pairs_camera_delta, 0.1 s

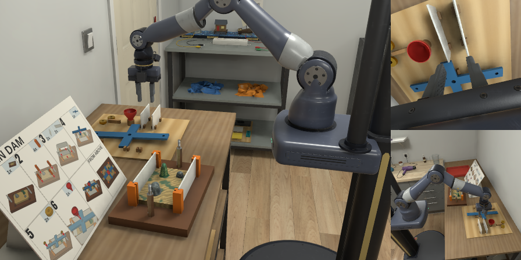R -185 -118 1491, 1 91 42, 98 7 -16, 37. Base. Camera 1492, 1 -91 -42

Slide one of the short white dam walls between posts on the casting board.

position x=-7 y=-18 z=+53 rotation rx=-0.2 ry=-0.7 rz=-0.2 | base forward=+0 left=+0 turn_left=+0.0
